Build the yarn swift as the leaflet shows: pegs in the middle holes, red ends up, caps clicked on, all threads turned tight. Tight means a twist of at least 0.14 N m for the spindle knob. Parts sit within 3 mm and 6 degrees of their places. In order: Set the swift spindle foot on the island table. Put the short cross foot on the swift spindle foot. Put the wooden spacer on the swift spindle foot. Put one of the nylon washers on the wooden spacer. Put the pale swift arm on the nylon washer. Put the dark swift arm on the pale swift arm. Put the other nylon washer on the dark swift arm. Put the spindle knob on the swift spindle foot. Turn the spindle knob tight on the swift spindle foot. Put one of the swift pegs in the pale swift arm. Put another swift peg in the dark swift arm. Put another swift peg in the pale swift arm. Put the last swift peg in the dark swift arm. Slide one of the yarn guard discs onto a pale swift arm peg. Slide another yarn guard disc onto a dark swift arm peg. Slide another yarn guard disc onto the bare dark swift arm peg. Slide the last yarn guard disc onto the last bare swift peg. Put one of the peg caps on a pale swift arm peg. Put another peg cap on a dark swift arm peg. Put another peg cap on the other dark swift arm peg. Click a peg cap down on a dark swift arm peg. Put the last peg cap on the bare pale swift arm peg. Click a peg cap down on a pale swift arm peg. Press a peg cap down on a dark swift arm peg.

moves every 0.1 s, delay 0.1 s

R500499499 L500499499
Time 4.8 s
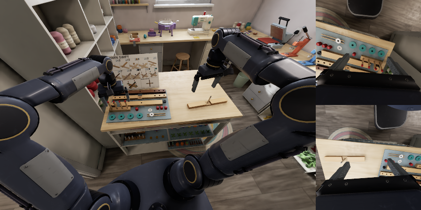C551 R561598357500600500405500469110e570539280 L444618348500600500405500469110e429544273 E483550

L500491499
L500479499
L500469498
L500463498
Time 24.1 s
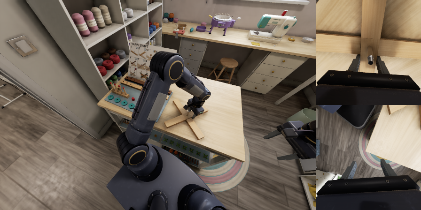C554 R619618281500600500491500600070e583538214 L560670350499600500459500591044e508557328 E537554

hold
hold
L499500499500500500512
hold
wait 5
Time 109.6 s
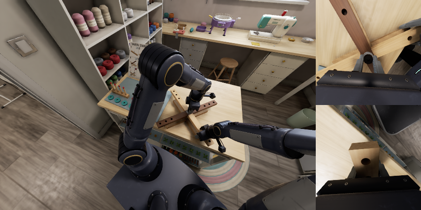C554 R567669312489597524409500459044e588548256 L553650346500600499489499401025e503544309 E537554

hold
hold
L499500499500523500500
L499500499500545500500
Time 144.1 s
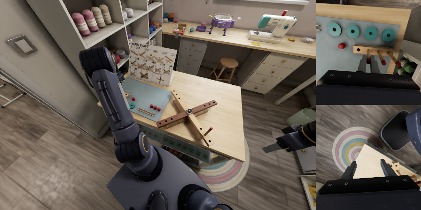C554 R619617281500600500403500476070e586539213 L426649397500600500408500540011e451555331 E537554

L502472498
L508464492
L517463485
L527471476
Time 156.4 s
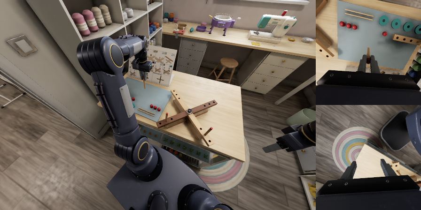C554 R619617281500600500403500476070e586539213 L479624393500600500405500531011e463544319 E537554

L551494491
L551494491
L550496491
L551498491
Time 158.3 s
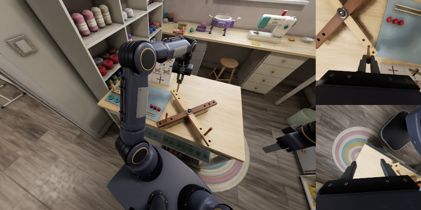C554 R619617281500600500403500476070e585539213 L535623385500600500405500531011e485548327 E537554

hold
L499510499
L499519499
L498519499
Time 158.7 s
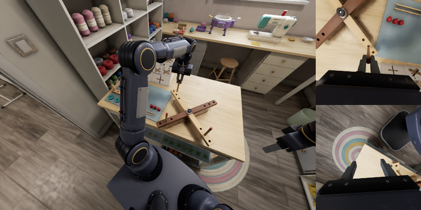C554 R619617281500600500403500476070e585539213 L535625385500600500405500531011e485548327 E537554

L498514499
L499511500
L499509500
L499509499
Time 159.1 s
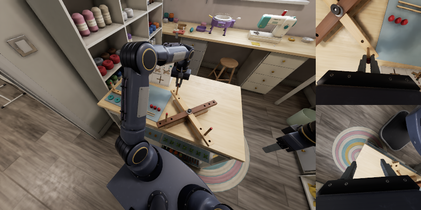C554 R619617281500600500403500476070e585539213 L535632385500600500405500531011e486550329 E537554

L499509499
hold
hold
L499499499
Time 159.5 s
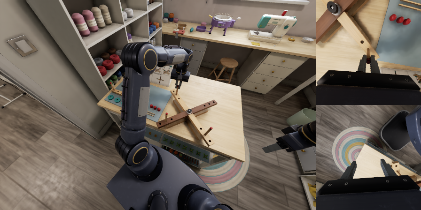C554 R619617281500600500403500476070e585539213 L535636385500600500405500531011e486550330 E537554

hold
L500500499500500500513
hold
hold
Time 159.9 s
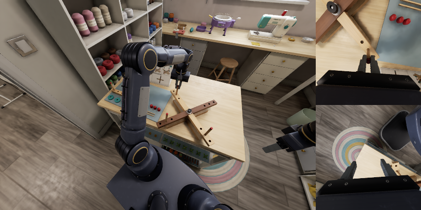C554 R619617281500600500403500476070e585539213 L535636385500600500405500531011e486550330 E537554

hold
L499499500
hold
L499499499
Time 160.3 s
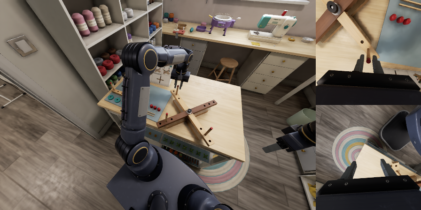C554 R619617281500600500403500476070e585539213 L535636385500600500405500531024e486550330 E537554

hold
hold
L499497499
L499487499
L498476500
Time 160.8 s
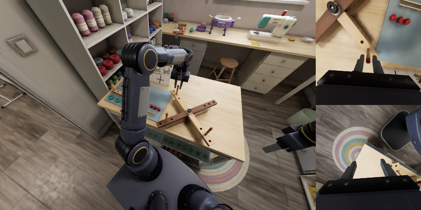C554 R619617281500600500403500476070e585539213 L535635385500600500405500531024e486550329 E537554

L487473502501496500500
L472476505501491500500
L459485507501488500500
L451492508501485500500
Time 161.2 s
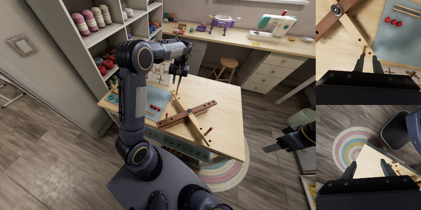C554 R619617281500600500403500476070e585539213 L529625386500600501403500525024e482547326 E537554

L451496508502484500500
L453496508502485500500
L453498508501486500500
L453501507501486500500
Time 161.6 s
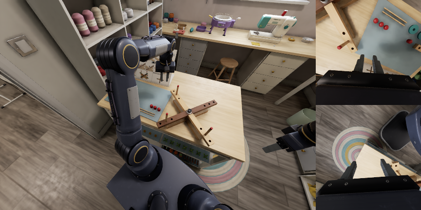C554 R619617281500600500403500476070e586539213 L508623390500600503400500502024e472544321 E537554

L453502507502486500500
L450502508502485501500
L449504508501485501500
L449504509502485501500
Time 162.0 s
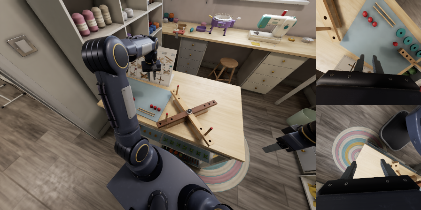C554 R619617281500600500403500476070e586539213 L487624393499600505402500480024e466543318 E537554

L449503509502484501500
L449503508502484501500
L448504508502484501500
L448503508502484501500
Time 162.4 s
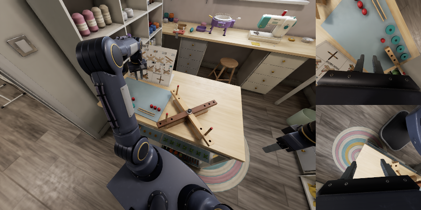C554 R619617281500600500403500476070e586539213 L464626397496600507410499457024e462544318 E537554

L450503508501484501500
L453504508501485501500
L454506507502486501500
L454508507502487501500
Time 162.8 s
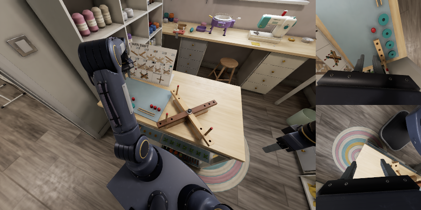C554 R619617281500600500403500476070e586539213 L442628401493600507422499437024e460546323 E537554

L453510507501486501500
L452511507501486501500
L456510506502487501500
L461508505501488502500
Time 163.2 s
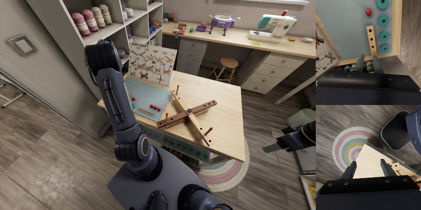C554 R619617281500600500403500476070e586539213 L422632404491599507437500422024e457552330 E537554

L471505504501491502500
L481503503501494501500
L491501500
L497500499
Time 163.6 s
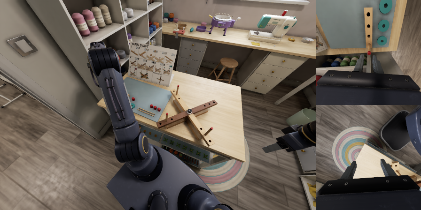C554 R619617281500600500403500476070e586539213 L408635406488599507449500414024e453558336 E537554

hold
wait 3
L501498498
hold
hold
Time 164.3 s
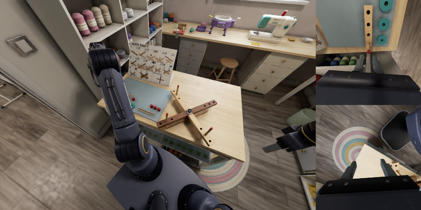C554 R619617281500600500403500476070e586539213 L408636406488599507449500414024e453559336 E537554

hold
L500508499
L500518499501499500500
L500522499
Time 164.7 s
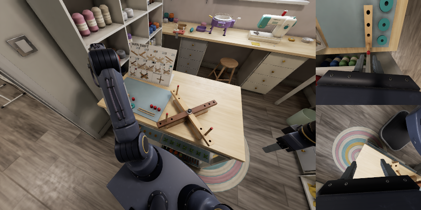C554 R619617281500600500403500476070e586539213 L408638406488599507449500414024e453559336 E537554

L500520498
L500517498
L500513499500500500476
L500508499
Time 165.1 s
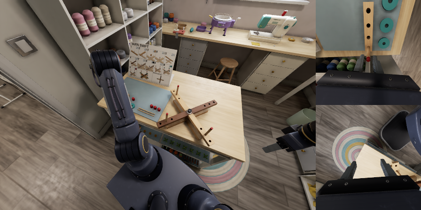C554 R619617281500600500403500476070e586539213 L408647406488599507450500413024e453561338 E537554

L500503499
hold
hold
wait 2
L500486499
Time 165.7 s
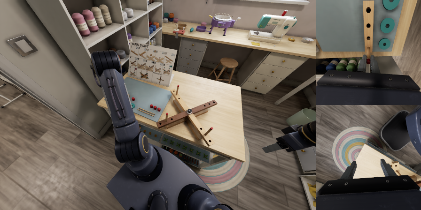C554 R619617281500600500403500476070e586539213 L408648406488599507450500413011e453562339 E537554

L502472498
L512465496500502500500
L524465493500505499500
L537474490500508499500
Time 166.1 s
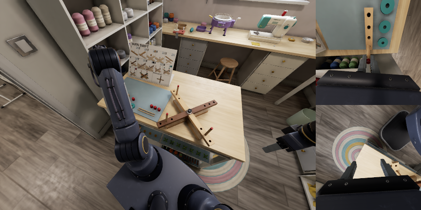C554 R619617281500600500403500476070e586539213 L412637405488599508448500415011e454558336 E537554

L548485487500509500500
L552490487499510500500
L553490486499511500500
L552490486500511500500
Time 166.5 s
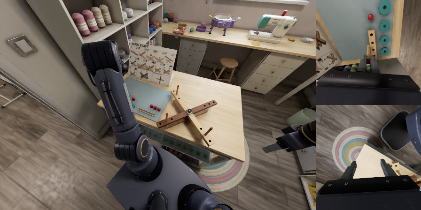C554 R619617281500600500403500476070e586539213 L432630401489599509436500423011e459548325 E537554

L553490486500510500500
L552491487500510499500
L553493487500510499500
L552495486500510500500
